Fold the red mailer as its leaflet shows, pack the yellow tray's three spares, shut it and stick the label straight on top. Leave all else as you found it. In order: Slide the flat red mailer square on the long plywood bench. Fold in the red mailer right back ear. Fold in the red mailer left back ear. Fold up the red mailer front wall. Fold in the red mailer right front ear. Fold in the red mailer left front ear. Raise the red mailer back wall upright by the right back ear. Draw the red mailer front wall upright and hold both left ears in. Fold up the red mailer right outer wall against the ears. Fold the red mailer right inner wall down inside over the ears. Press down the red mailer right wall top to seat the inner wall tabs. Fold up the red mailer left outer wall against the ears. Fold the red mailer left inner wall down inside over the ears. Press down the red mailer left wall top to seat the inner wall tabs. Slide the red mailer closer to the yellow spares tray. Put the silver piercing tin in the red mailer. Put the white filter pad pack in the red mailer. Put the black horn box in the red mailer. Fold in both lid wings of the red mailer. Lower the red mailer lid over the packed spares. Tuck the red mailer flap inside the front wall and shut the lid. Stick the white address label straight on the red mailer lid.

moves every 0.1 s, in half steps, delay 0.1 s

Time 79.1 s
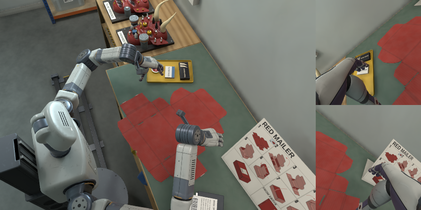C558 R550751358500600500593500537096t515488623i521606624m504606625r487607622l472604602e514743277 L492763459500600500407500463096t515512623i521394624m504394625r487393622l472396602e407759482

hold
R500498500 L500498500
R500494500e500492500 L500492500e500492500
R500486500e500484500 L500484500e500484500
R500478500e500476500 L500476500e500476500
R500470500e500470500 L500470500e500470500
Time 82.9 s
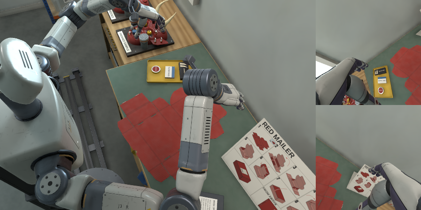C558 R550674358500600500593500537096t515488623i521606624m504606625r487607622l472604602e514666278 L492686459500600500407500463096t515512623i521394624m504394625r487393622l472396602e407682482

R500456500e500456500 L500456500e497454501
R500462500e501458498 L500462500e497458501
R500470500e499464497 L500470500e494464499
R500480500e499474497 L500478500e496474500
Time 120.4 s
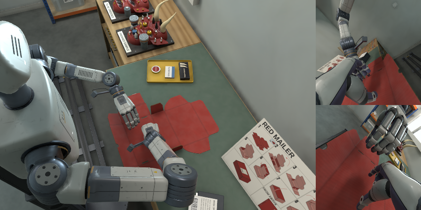C558 R491781377512599504468500595047t515503627i515588625m506544574r490540566l478539559e516679292 L465769393522590463457543579074t514497625i521408626m504409626r488409622l471406608e369731450

R491458447502520505500t500502498i500495500 L512508503514500503500i500497500
R484472444501526507500t500507499 L511508504514500503500
R481482441501530509500t500506500i500491499 L514510503514500502500
R482486443503530510500t501525497i502473495m500500497r500500497l501500498 L514512502514498502500
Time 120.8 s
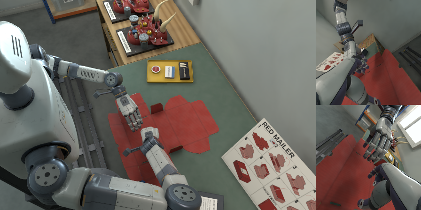C558 R489773366508600504482497598039t515508625i515582625m506544574r490540566l478539559e513681273 L468771394520594472456534583088t514505624i521402626m504402625r488401621l472401605e373732451

R481486445503528510500t500504500i500496500m500500499r499500500l501500500 L515512500514498503500
R479488444501528509500t499497500i499510501m500500501r500500501e465518421 L516514498514500503500
R475490445501530507500e459522425 L519516497514500503500
R468494446502530505500t500495500 L519520495514498503500
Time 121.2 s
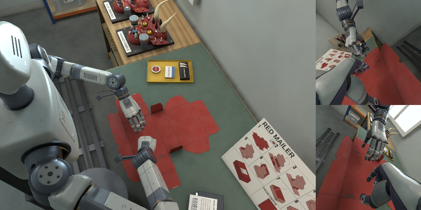C558 R484770354503600504503495600031t515515624i515578625m506544574r490540566l479539559e505687256 L471774394518597482455525586088t514505624i521402626m504402625r488401621l472401605e378734450

R456502448503530503500 L521520491514498503500
R445510448502530501500 L521522491513498505500
R438516449502530501500 L522522489513498505500
R438518451502530501500 L521522491513498505500
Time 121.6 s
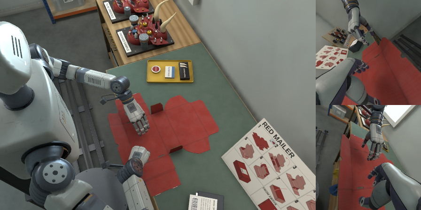C558 R475771343502600506525494597036t515512624i515582625m506544574r490540566l479539559e493695243 L475779393515598491453515587088t514505624i521402626m504402625r488401621l472401605e384737447

R443526460503522499500e457534474 L521522491514500503500
R454532471501514498500e470528488 L521522491512500503500
R473524487e484520496 L523522492514498503500
L521524491513498505500
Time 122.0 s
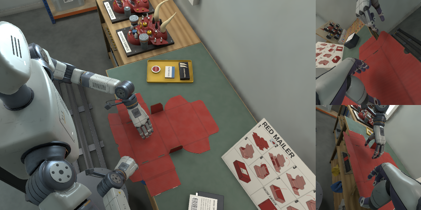C558 R464776336503600507539493592036t515512624i515582625m506544574r490540566l479539559e486701239 L480783391513599500452506588088t514505624i521402626m504402625r488401621l472401605e390739443

R500502500 L515530495
L505538498
L498542499
L496540499
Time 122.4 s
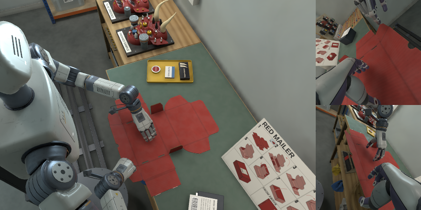C558 R464776336503600506539493592036t515512624i515582625m506544574r490540566l479539559e486701239 L482790390510599505452500588088t514505624i521402626m504402625r488401621l472401605e392741441

L496524499501502498500
L493512497500506500500
L490512498502506501500
L488514497501506503500t502500501i501499500
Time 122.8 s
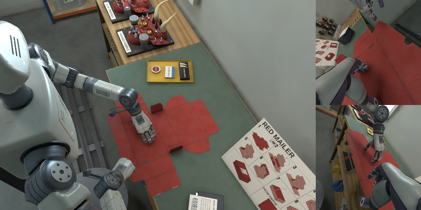C558 R463776336503600506538493592036t515512624i515582625m506544574r490540566l479539559e486701239 L481793390512599505454501589088t513505624i520402625m504402625r488401621l472401605e392741441

L488516497
L489518500501504503500i502500500
Lt504499501
L493518501t505499500i503501500
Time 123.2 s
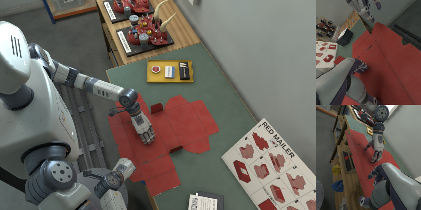C558 R463776336503600506538493592036t515512624i515582625m506544574r490540566l479539559e486701239 L481793389512599505455501590089t512505624i519401625m503401625r488401621l472401605e392741441

Lm501501500
Lt503492501i501505501m501503500
Lt503484502i501509501m500504500
Re490506494 Lt503489502i501507501m500503500
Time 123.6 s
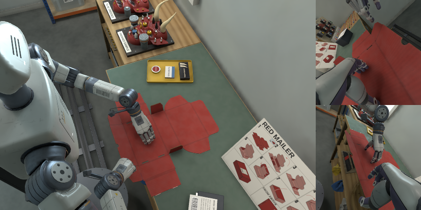C558 R463776336503600506538493592036t515512624i515582625m506544574r490540566l479539559e486701239 L481793389512599505456501590089t512505624i520400625m504402625r488401621l472401605e392741441

Re473514482 Lt503491502i501506502m500502501
Re460520477 Lt503494501i501504501m500500501
Re454522475 Lt503496501i501503501
Re453522477 Lt503497501m500499500
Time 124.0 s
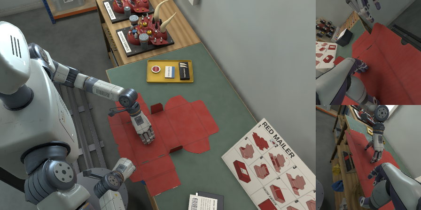C558 R463776336503600506538493592036t515512624i515582625m506544574r490540566l479539559e479705235 L481793389512599505456501590087t512504624i520401625m504403625r488401621l472401605e392741441

Re452522479 Lt503497501i501502501
Re451522482 Lt503498500
Re450522484
Re450522486
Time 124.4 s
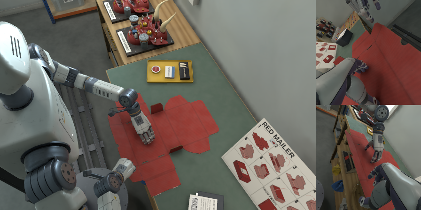C558 R463776336503600506538493592036t515512624i515582625m506544574r490540566l479539559e469709231 L481793389512599505456501590087t512504624i519401626m504403625r488401621l472401605e392741441

Re449522488 Lt503499501i502501500
Re446522489
Re443524492
Re439524495
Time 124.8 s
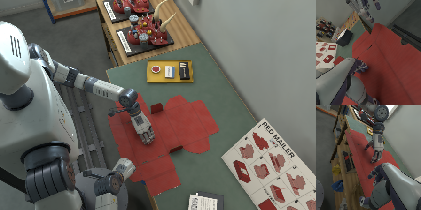C558 R463776336503600506538493592036t515512624i515582625m506544574r490540566l479539559e458714229 L481793389512599505456501590087t512505624i519401625m504403625r488401621l472401605e392741441

Re436526498
Re431526500
Re429528504
Re425528509
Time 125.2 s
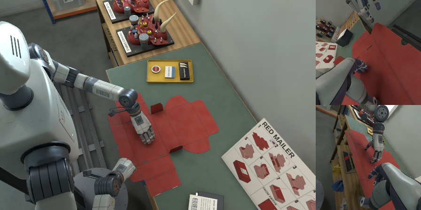C558 R463776336503600506538493592036t515512624i515582625m506544574r490540566l479539559e445719229 L481793389512599505456501590087t512504624i519401625m504403625r488401621l472401605e392741441

Re421528514
Re419526519
Re416526527
Re419526530
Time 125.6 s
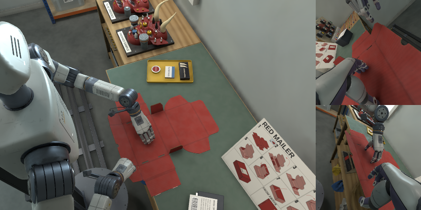C558 R463776336503600507538493592036t515512624i515582625m506544574r490540566l479539559e428725232 L481793389512599505456501590087t512504624i519401625m504403625r488401621l472401605e392741441

Re445518523
hold
hold
R495504502514492497500t500503500i500498500 L499518504
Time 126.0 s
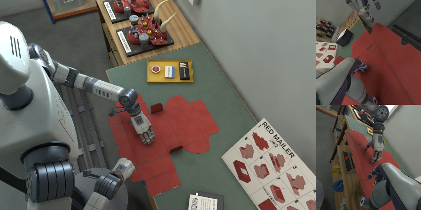C558 R463776336503600506538493592036t515512624i515582625m506544574r490540566l479539559e421727235 L481793389512599505456501590087t512504624i519401625m504403625r488401621l472401605e392741441

R485508505528484494500t500512500i500488500 L500518504t503498500
R481510505533480494500t500512500 L500518504
R483510506535480493500t500505500i501495500
R484510507535480493500t501518496i502482496m500500497r500500498l500500498
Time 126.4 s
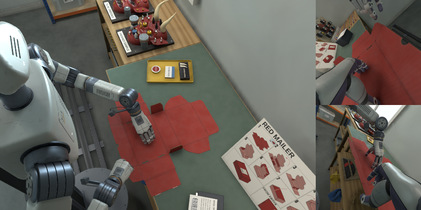C558 R460777337505597525528475593020t515522624i515572625m506544574r490540566l479539559e428718226 L481793389512599504456501590088t513505624i520401625m504403625r488401621l472401605e393741441

R484510507535480493500t500503499i500495499m500500499r499500500l500499500 Lt502498501
R486512507535480493500t501518495i502481495m500500498r500500498l500500499
R486514507535482493500t499493502i499507502m500500502r500500501l500500501 Lt502499501
R490518509537486493500
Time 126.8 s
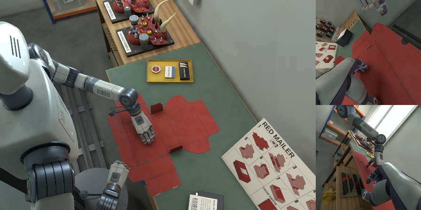C558 R456780339506587549512451586001t516535622i517557622m506543572r490540565l479539558e447711223 L481793389512599505456501590088t513505624i521401625m504403625r488401621l472401605e393741441

R488522513539488494500
R487526516540492497500 Lt502497500i500502500
R488530523539494499500 Lt502494501i500503501m500501500
R497532529539496499500 Lt502493501
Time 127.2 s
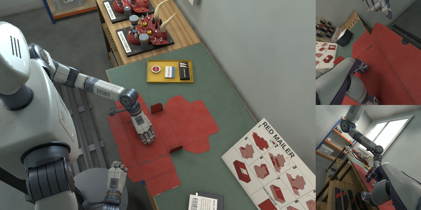C558 R454784343505570571504429570016t515525625i515569625m506544574r490540566l479539559e455718230 L481793389512599505456501590088t513505624i521401625m504402625r488401621l472401605e393741441

R507530535537498500500 Lt502495501
R529518540524498499500 Lt502496501i500502500
R547504543 Lt502497500m500499500
R555476535491498501500 Lt502498500
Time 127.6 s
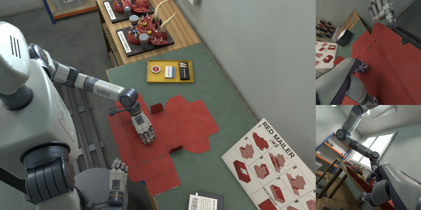C558 R457788350504554584502416554017t515524625i515569625m506544574r490540566l479539559e456727240 L481793389512599505456501590087t513504624i521401625m504403625r488401621l472401605e393741441

R552452527478496502500
R551446523470498501500 L499518504t502498501
R554456526467500502500 Li500501501
R560470528465500501500
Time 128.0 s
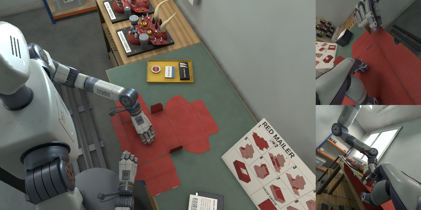C558 R467780356502566575502425566019t517522625i515569625m506544574r490540566l479539559e464720237 L481793389512599504456501590088t513505624i521401625m504403625r488401621l472401605e393741441

R567484531465500501500t498503499
R571504533468500500500t496505499 Lt502499500
R572516531472500500500t495506499 Lt502496500i502503500m501501500
R548516521483500500500t493506499 Lt502494501i502504500
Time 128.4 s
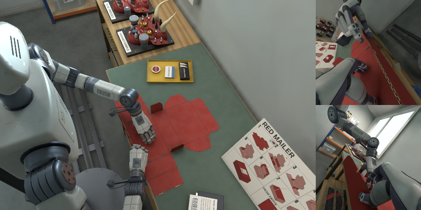C558 R479779361501582557503443582019t520522625i515569625m506544574r490540566l479539559e477716242 L482793390512599505456501590088t513505624i519400625m503402625r488401621l472401605e393741441

R521508506t492505499 Lt502495501
R490496487496504499500t491505499 Lt502496501
R471488471492508499500t492504499 Lt502497501i501503501
R463490468487510499500 Lt502498501m501500501
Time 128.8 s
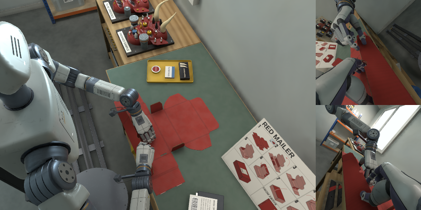C558 R481779361502586552504448585014t515527624i515569625m506544574r490540566l479539559e475716240 L482793390512599505455501590088t513505624i520400625m504402625r488401621l472401605e393741441

R469498470485512500500t496499499
R474504474482514501500 Li502502501
R477506478480514503500t498498500
R486504486486510503500t500498501 Lt503499500
